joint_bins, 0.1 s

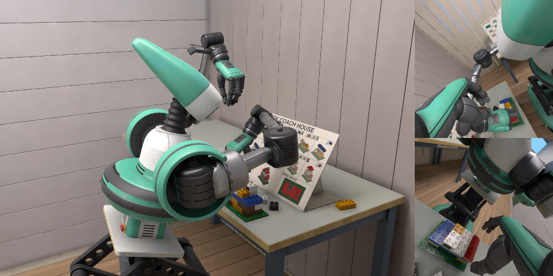R joints 113 -10 -90 66 132 -102 -107, 371 147 892, 0 2 -100, -99 -12 0, 77, tips 15 1 124, 24 92 125, 6 92 125, -10 41 58, -22 41 53. L joints 105 46 -25 115 121 -110 10, 333 150 1153, 0 1 -100, -27 96 1, 10, tips 15 -34 125, 23 -59 126, 6 -59 126, -10 -40 66, -22 -39 59. Torso joints 138. Base. Camera -194 -1045 1426, 34 89 -30, 93 -36 -1

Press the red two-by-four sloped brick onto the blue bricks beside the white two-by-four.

128 129 129 129 128 128 128 204 128 128 128 128 128 128 128 128 128 128 128 128 128 128 131 128 128 128 128 128 128 128 28 128 128 128 128 128 128 128 128 128 128 128 128 128 128 128 128 128 128 128
